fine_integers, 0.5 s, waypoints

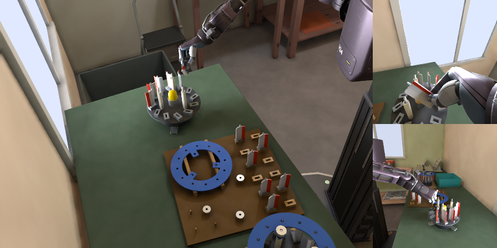R 587 -207 1058, 26 57 -78, 92 -39 2, 0, tips 13 32 105, 14 42 105, 5 38 53, -9 36 47, -18 35 43. Base. Camera 558 813 1853, 3 -68 -73, -100 5 -9
58684,-20701,105794,-22226,-14773,-8048,0,1251,3207,10458,1410,4214,10510,518,3778,5283,-891,3573,4707,-1828,3469,4308,0,0,0

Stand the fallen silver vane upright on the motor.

58246,-21373,104357,-20633,-12640,-10592,21,1543,4473,9992,1440,3774,10301,520,3780,5275,-910,3595,4676,-1793,3466,4307,-2,-1,-6
